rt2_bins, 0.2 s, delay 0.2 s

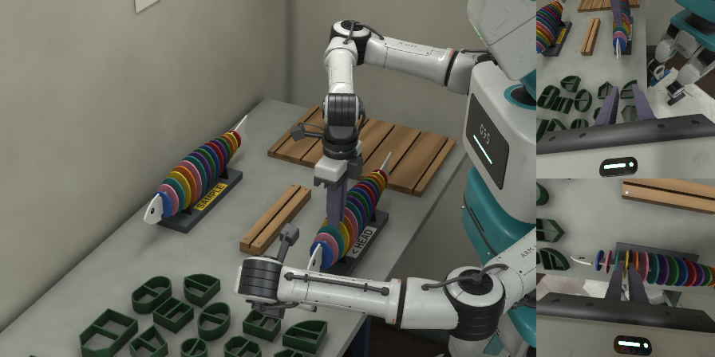R 397 -93 976, 0 0 -100, -56 -83 0, 12. L 522 171 1013, -29 -64 -71, -91 42 0, 30. Base. Camera 707 1312 2007, -10 -83 -54, -99 12 0

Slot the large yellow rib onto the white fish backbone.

0 128 128 152 128 128 128 151 128 128 128 128 128 128 195 128 128 128
